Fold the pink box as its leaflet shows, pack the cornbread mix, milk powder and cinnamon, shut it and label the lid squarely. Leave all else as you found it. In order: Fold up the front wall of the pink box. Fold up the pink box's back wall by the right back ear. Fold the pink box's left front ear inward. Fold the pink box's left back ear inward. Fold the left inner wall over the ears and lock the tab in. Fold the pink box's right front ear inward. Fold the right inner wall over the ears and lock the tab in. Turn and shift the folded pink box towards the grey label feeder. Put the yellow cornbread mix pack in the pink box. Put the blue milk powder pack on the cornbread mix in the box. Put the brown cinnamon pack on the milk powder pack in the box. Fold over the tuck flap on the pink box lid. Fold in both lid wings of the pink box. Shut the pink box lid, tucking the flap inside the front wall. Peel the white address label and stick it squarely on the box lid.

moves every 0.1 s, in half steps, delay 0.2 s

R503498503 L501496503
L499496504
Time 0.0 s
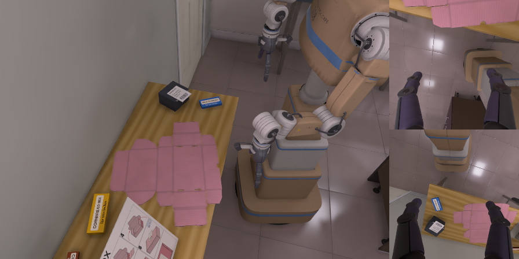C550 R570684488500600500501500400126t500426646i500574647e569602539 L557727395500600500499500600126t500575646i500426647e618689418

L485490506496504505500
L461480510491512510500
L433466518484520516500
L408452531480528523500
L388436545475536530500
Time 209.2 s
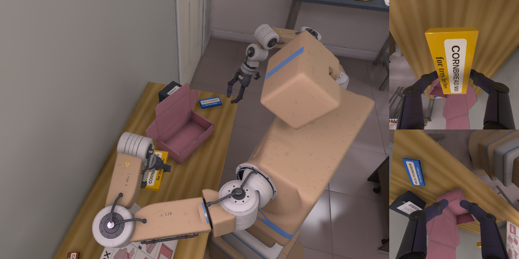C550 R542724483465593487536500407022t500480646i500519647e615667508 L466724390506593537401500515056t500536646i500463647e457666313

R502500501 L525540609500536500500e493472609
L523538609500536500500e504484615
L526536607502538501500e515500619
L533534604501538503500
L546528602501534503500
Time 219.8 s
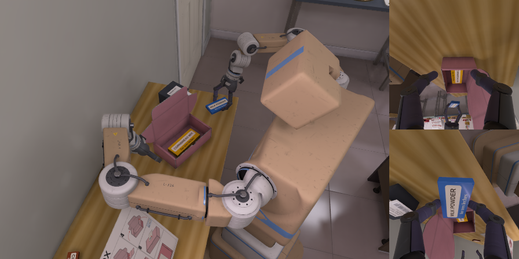C550 R526738482469593479558500419050t500467646i500534647e600668506 L459730410527591532424500565065t500541646i500459646e456659336

R420502412499474502500
R421502415499480502500
R422502417500486500500
R425502422
R427506427
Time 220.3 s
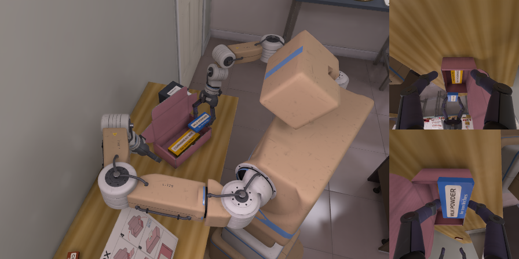C550 R504740459475593472574499433050t500467646i500534647e573668492 L459730410527591532424500565065t500541646i500459646e456659335

R445522450
R465542478
R482556498
R491560508
R497552509
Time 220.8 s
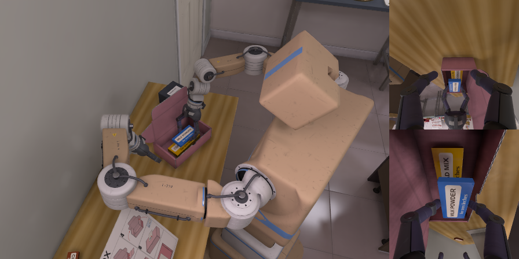C550 R490749448476593472574499433050t500467646i500534647e559672478 L459730410527591532424500565065t500541646i500459646e456659336

R500536506
R502520501
hold
hold
hold
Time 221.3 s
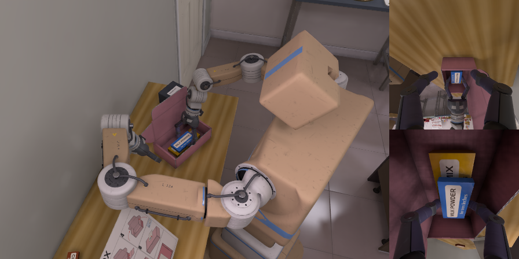C550 R489758449475593472574500433050t500467646i500534647e558677476 L459730409527591532424500565065t500541646i500459646e456659335

R504496501
Rt500504500i500493499 L506496496500496500500
Rt500501500i500498500 L513488475497480501500t500496500i500506500
Rt500499500i500501500 L520482452497462503500i500503500
Rt500497500i500503500 L526480441497454503500i500505500
R505492497t500496500i500504500 L526480439496452501500t500500501i500501500
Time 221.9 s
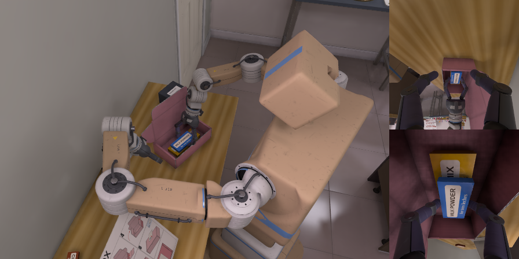C550 R489758449475593472574500433052t500466646i500535647e558677476 L461728404521591535415500552060t500539646i500462647e456659327

R506474500 L526480441496452501500t500500501e507488439
R510452501e504470514 L523482449496456501500i500499500e507478454
R516436501i500501500 L516488470496474499500e505486478
R522430503t500499500 L508492490498492499500
R535438514500504500500
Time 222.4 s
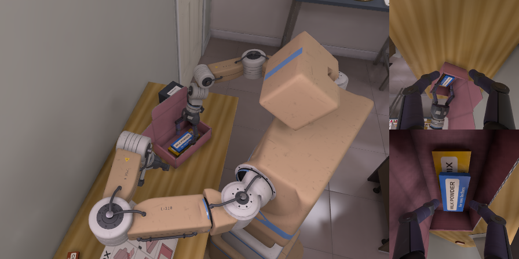C550 R490749449475593472574500433059t500462646i500538647e560671479 L466724390506593537401500516058t500538647i500463647e457657312

R552450528500510500500
R568460542498516499500
R580468550498520499500e576488563
R585472554498522499500e579480560
R584472553499522497500e581484548
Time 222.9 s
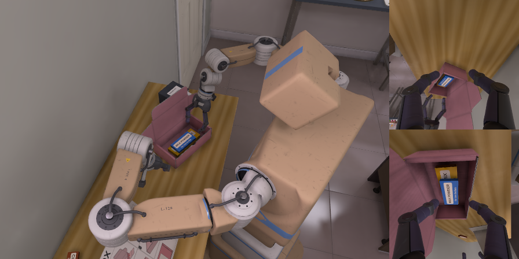C550 R505736458471593476566501425060t500461646i500538647e575666494 L466724390506593537401500516058t500538647i500463647e457657312

R585472555499522497500e585484543 L503498499
R583472555500522500500e589476538
R585472555500522500500e593476531
R585470555499522497500e593478524
R585472555499522497500
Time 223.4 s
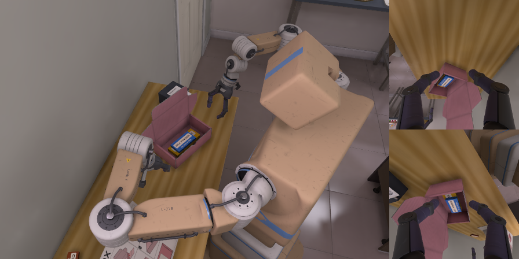C550 R527729473466592482549501413060t500461646i500538647e599660506 L466724390506593537401500516058t500538647i500463647e457657312

R577474549499520497500
R547482530501514498500
R516494509
R500498500500500500500
R501498498
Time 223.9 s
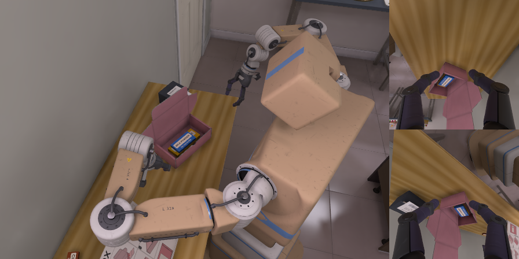C550 R542724483465593487535500406060t500461646i500538647e617658508 L466724390506593537401500516058t500538647i500463647e457657312

hold
hold
hold
hold
R500498500
hold
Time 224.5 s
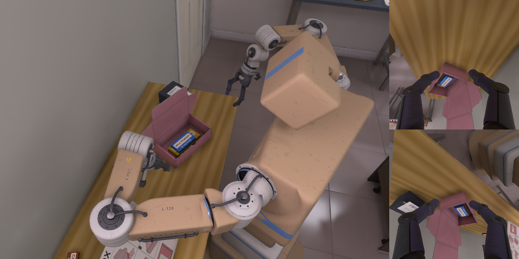C550 R542724483465593487535500406060t500461646i500538647e617658508 L466724390506593537401500516058t500538647i500463647e457657312

hold
hold
R503494499 L503494499
R503484499e496498501 L503484499e498496506
R503472499e494492500 L503472499e498492506
R501462498e492482499 L503460499e498482506
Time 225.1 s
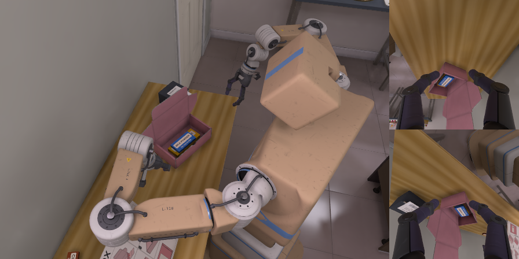C550 R542723483465593487535500406060t500461646i500538647e617658508 L466723390506593537401500516058t500538647i500463647e457657312

R503452499e492474499 L503450499e498474506
R503444499e492468499 L503446499e499470508
R501446496e492466499 L503448499e499468508
R501454498e492468499 L501456498e500468506
R503454499e494468500 L501454498e500468506
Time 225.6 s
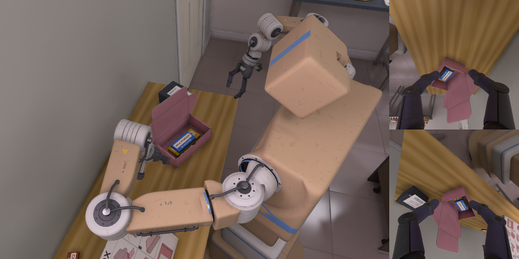C550 R542710483465593487535500406060t500461646i500538647e616650508 L466710390506593537401500516058t500538647i500463647e457649313

R503452499e494464500 L503450499e500466506
R503458499e494466500 L503456499e500468506
R503458499e494468500 L503460499e500468506
R501452498e492464499 L503452499e500464506
R501452498e494462500 L503452499e499464508
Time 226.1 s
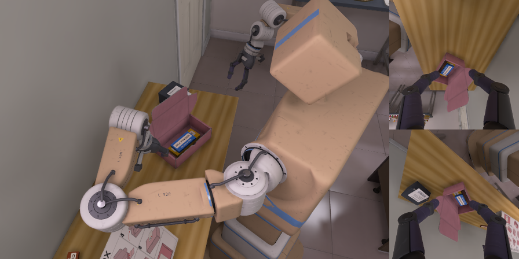C550 R542698484465593487535500406060t500461646i500538647e616641507 L466698390506593537401500516058t500538647i500463647e457640313

R503456497e494460500 L503456499e500464506
R503460497e496460499 L503460499e501462504
R501466498e498464499 L503468497e499464502
R503478499500500500500e496476499 L501478498e499478502
L501490498
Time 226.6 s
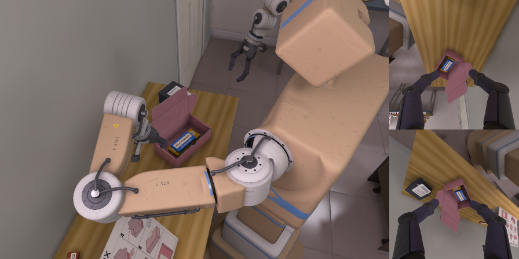C550 R542687483465593487535500406060t500461646i500538647e615630507 L466687390506593537401500516058t500538647i500463647e457630314

R503498499
hold
L503494499
hold
B499501499
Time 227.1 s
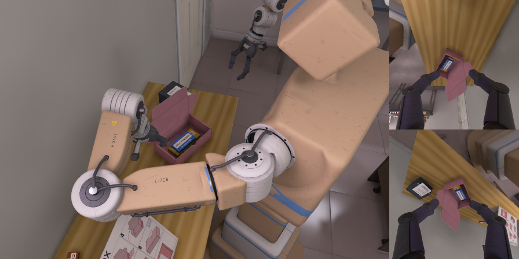C550 R542687484465593487535500406060t500461646i500538647e616629507 L466687390506593537401500516058t500538647i500463647e457629314

B496505495
B491511490
B486518484
B481525478
B477531472
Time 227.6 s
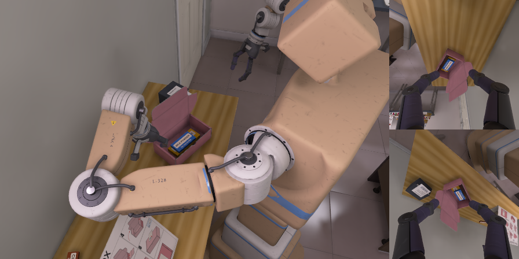C550 R545687479464593487533500405060t500461646i500538647e619629500 L466686389507593537402500519058t500538647i500463647e456629311

B473536468
B470539464
B468543461
B466545459
B464548458
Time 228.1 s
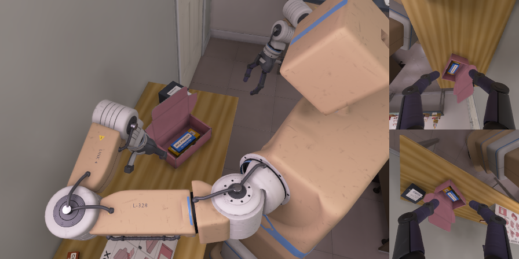C550 R556687457463593492520500402060t500461646i500538647e633629469 L467686377511593536405500531058t500538647i500463647e446629302

B465548458
B466546459
B467544460
B468542462
B471539465
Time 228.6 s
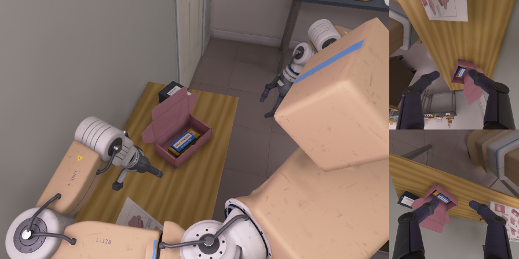C550 R566687428462593498505500400060t500461646i500538647e644629427 L465686363517593533411500546058t500538647i500463647e434629293

B475534470
B479527475
B483522480
B488516486
B493509492
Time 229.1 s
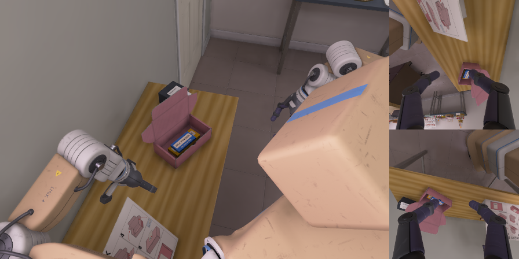C550 R570687407463593502494500400060t500461646i500538647e648629399 L463686353520593532416500555058t500538647i500463647e424629287

hold
hold
hold
hold
hold
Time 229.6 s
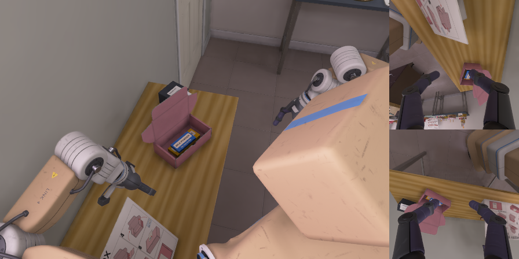C550 R571687405463593503492500400060t500461646i500538647e648629395 L463686353521593531417500556058t500538647i500463647e423629286

hold
hold
hold
L456498475500486500500e488478454
L409496451500472500500e480464409
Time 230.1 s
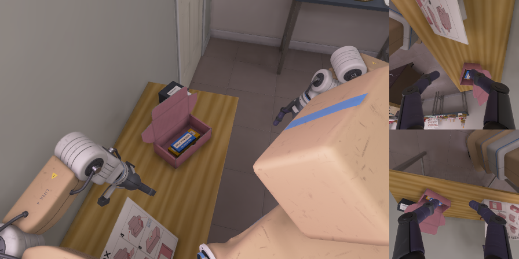C550 R571687404463593503492500400060t500461646i500538647e648629395 L463686352521593531417500556058t500538647i500463647e423629286

L392496439500468500500e487464399
L392498439500468500500e496480410
L394496444500468500500e499498422
L394496444500468500500e504504430
L396498445500468500500
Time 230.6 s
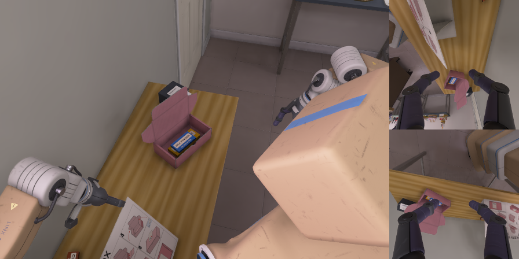C550 R571687404463593503492500400060t500461646i500538647e648629395 L435686338512593536405500531058t500538647i500463647e420623261

L395498442499466502500
L397496443499468502500
L398498445499468502500
L412510454499472502500
L432528463499478502500
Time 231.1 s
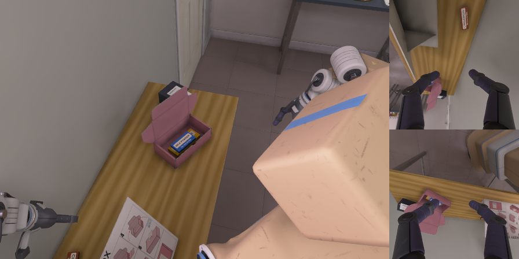C550 R571687404463593503492500400060t500461646i500538647e648629395 L406686324501593538400501501058t500538647i500463647e422624248

L463552479499488502500
L488574492
L501586498
L506584502
L506586502
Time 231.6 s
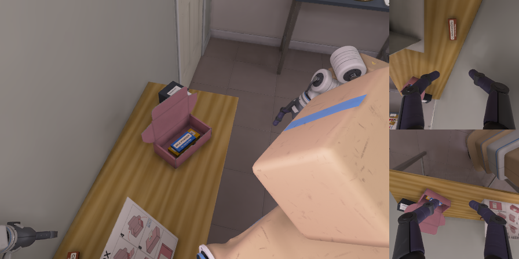C550 R571687404463593503492500400060t500461646i500538647e648629395 L395703319497593537400500491058t500538647i500463647e423627246

L504588499
L504586501
L506584502
L506586500
L506580500
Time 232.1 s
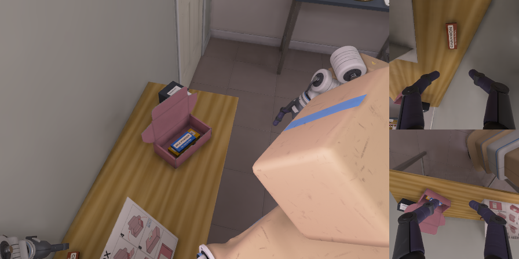C550 R571687404463593503492500400060t500461646i500538647e648629395 L395727319497593537400500491058t500538647i500463647e422633252

L506550502
hold
L504498499
hold
L503502497
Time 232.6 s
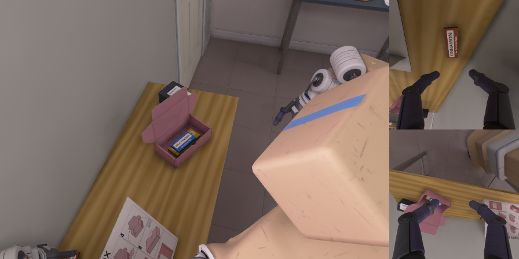C550 R571687404463593503492500400060t500461646i500538647e648629395 L395739319497593537400500491058t500538647i500463647e422638256

L504526489
L506552481500498500500e503522518
L508564477e503530522
L506562481
L506554489
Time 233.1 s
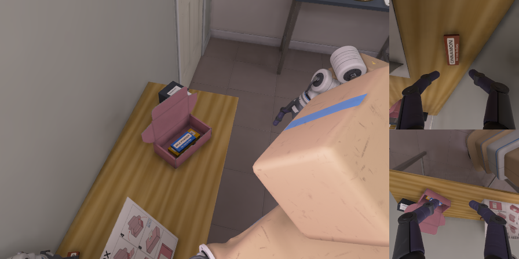C550 R571687404463593503492500400060t500461646i500538647e648629395 L396749316497593537400501490058t500538647i500463647e422642259

L504546501
L501542509
L501538511
L502522507
hold
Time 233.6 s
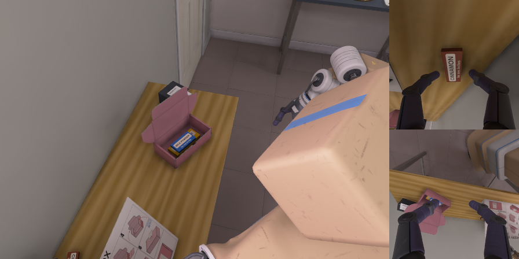C550 R571687404463593503492500400060t500461646i500538647e648629395 L396763316497593537400501490058t500538647i500463647e425653266

hold
hold
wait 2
L502496501
hold
hold
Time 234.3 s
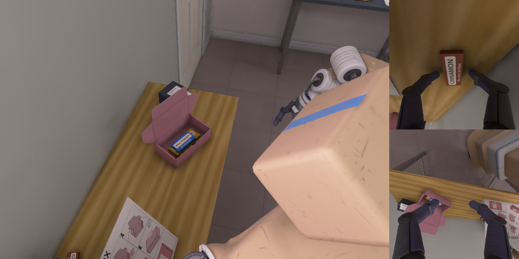C550 R571687404463593503492500400060t500461646i500538647e648629395 L396764316497593537400500490058t500538647i500463647e426654266

hold
Lt500495499i500505500
hold
Lt500495500i500505500
Lt500495500i500505500
Lt500495500i500505500
Lt500495500i500505500
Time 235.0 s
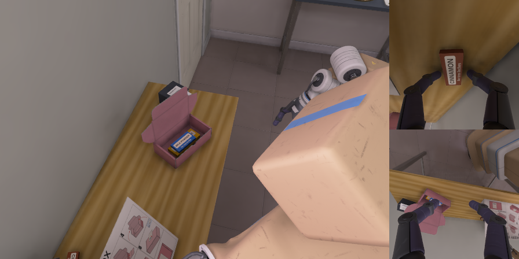C550 R571687404463593503492500400060t500461646i500538647e648629395 L396764317497593537400500490049t500533646i500467647e426654267

Lt500495500i500505500
Lt500495500i500505500
Lt500495500i500505500
Lt500499500i500502500
Lt500496499i500507498
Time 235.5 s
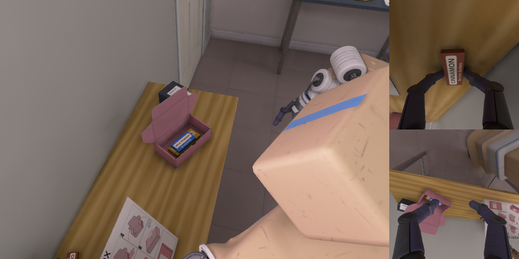C550 R571687404463593503492500400060t500461646i500538647e648629395 L396764316497593537400500490035t500525646i500473647e426654267

Lt500495498i500509497
Lt500493498i500510497
Li500509498
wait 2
L503490499
L503480499
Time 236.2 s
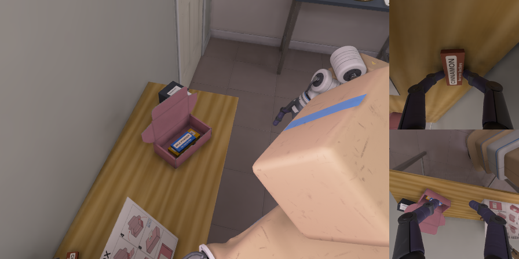C550 R571687404463593503492500400060t500461646i500538647e648629395 L396764317497593537400500490034t500525646i500474646e426654267

L503462499
L502444501
L503420499
L503404499
L503396499
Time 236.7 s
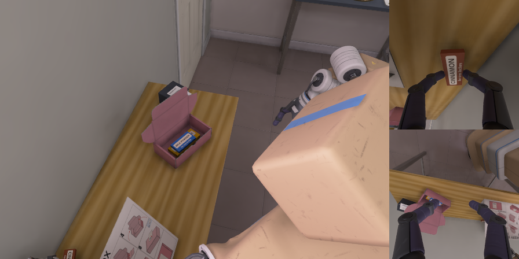C550 R571687404463593503492500400060t500461646i500538647e648629395 L396752317496593537401500490034t500525646i500474646e423645260

L503394499
L503396499
L503396499
L503396499
L504396499
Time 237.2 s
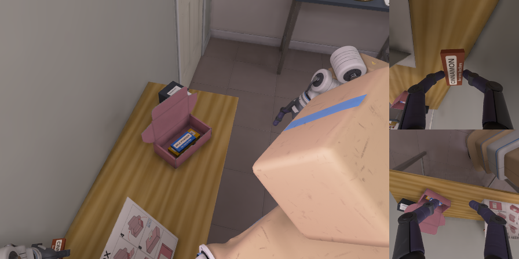C550 R571687404463593503492500400060t500461646i500538647e648629395 L396724316496593538401500490034t500525646i500474646e423631248

L504396499
L504396499
L504396499
L508400503
L528420516500508500500
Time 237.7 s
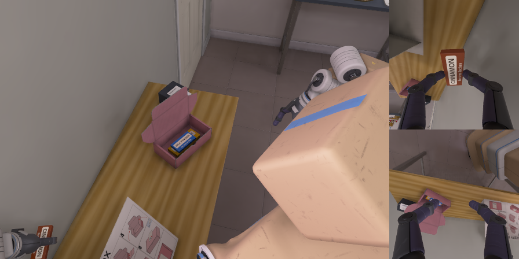C550 R571687404463593503492500400060t500461646i500538647e648629395 L396697316496593538400500490034t500525646i500474646e424626243

L557448532500518500500
L582472544498524499500
L602490555499530497500
Re499500502 L611500560501534498500e489494547
L613500560501534498500e488492555
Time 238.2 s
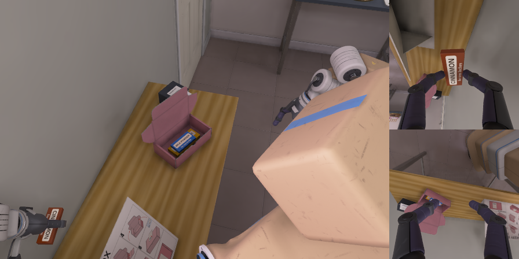C550 R571687404463593503492500400060t500461646i500538647e648629395 L413685325502593537400499507034t500525646i500474646e422624248

L609498559500532500500
L611500560500534500500
L611498560501534498500e494490582
L611498558501534498500e502480589
L610498557501532498500e510478596
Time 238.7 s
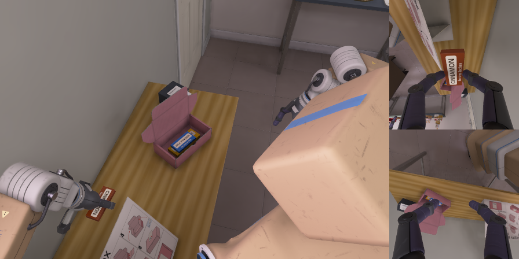C550 R571687404463593503492500400060t500461646i500538647e648629395 L443686342513593535407499538034t500525646i500474646e420622267

L604500555500530500500e513482595
L563498533502518501500
L522496509
L501496496501502498500
hold
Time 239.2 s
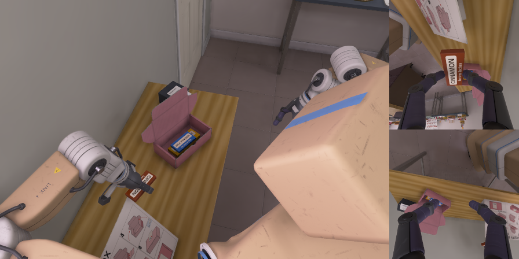C550 R571687405463593503493500400060t500461646i500538647e648629395 L463686353520593531417499556034t500525646i500474646e423618285

hold
hold
hold
B501498502
B506493507
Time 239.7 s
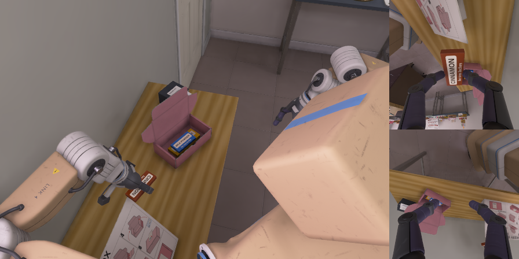C550 R571687405463593503492500400060t500461646i500538647e648629395 L463686353521593531417500556034t500525646i500474646e423618284

B513486513
B520478521
B526470528
B531464534
B535460538
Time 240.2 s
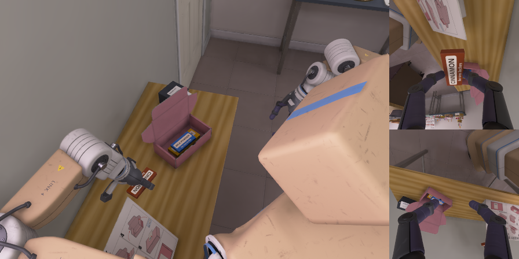C550 R568687416463593501499500400060t500461646i500538647e646629411 L464686358519593532414500551034t500525646i500474646e428618288

B540456542
B542454544
B543453545
B544452546
B544453545
